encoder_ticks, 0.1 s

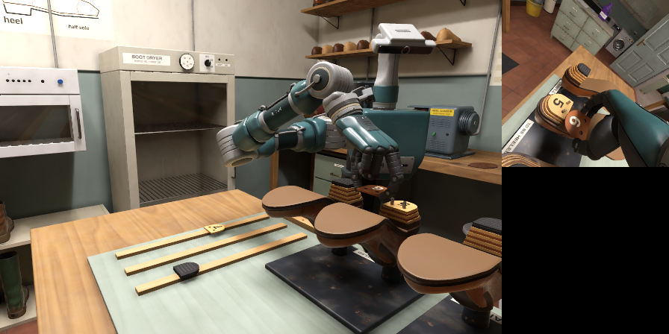R joints 81 60 -51 110 88 -83 12, 516 -184 1032, 1 1 -100, 81 59 1, 43, tips 16 17 124, 24 75 125, 6 76 125, -10 42 58, -21 41 53. Torso joints 582. Base. Camera 1098 -396 1208, -97 -3 -23, -3 100 1
2964,2733,1463,3296,3047,1101,2181,43,16,17,124,24,75,125,6,76,125,-10,42,58,-21,41,53,582,0,0,2048

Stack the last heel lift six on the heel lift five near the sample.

2970,2698,1453,3311,3022,1097,2224,28,17,29,122,23,69,124,6,69,124,-10,43,56,-21,42,52,582,0,0,2048
